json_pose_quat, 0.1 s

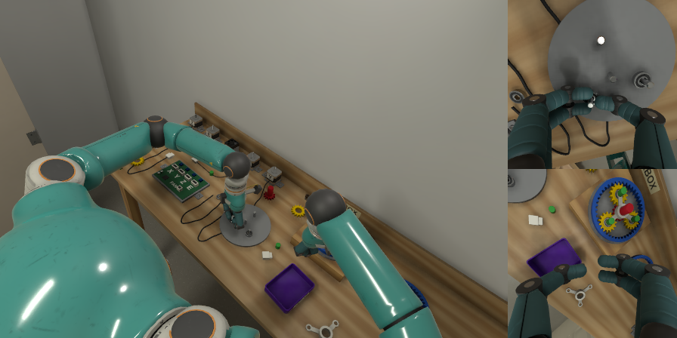R 462 -251 144, 33 -1 -94, 79 -55 28, 14, tips 0 -16 129, 12 15 130, -12 15 130. L 445 27 11, 1 0 -100, -43 -90 0, 2, tips 0 12 127, 12 -7 128, -12 -8 128. Base. Camera 11 -365 782, 58 45 -68, 67 -73 9
{"right": {"position": [0.462, -0.251, 0.144], "rotation": [0.085, 0.868, 0.466, 0.146], "gripper": 0.014, "thumb": [0.000, -0.016, 0.129], "index": [0.012, 0.015, 0.130], "middle": [-0.012, 0.015, 0.130]}, "left": {"position": [0.445, 0.027, 0.011], "rotation": [0.001, -0.976, 0.219, -0.004], "gripper": 0.002, "thumb": [0.000, 0.012, 0.127], "index": [0.012, -0.007, 0.128], "middle": [-0.012, -0.008, 0.128]}, "base": [0.000, 0.000, 0.000]}

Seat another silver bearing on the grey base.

{"right": {"position": [0.463, -0.251, 0.143]}, "left": {"position": [0.444, 0.028, -0.007], "rotation": [0.002, -0.976, 0.219, 0.001], "gripper": 0.005, "thumb": [0.000, 0.013, 0.129], "index": [0.012, -0.009, 0.131], "middle": [-0.012, -0.010, 0.130]}}
